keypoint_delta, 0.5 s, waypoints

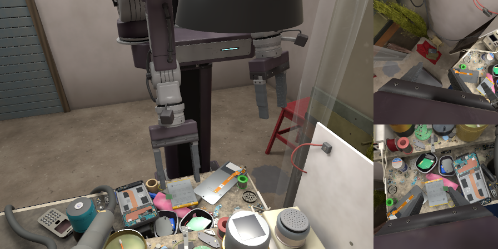R -34 447 449, 9 92 -38, -97 0 -24, 75. L 226 335 599, 17 97 -18, -75 0 -66, 78. Camera 504, -2 53 85, 100 4 0

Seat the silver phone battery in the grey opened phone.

R500524500499499500499499500 L500500500
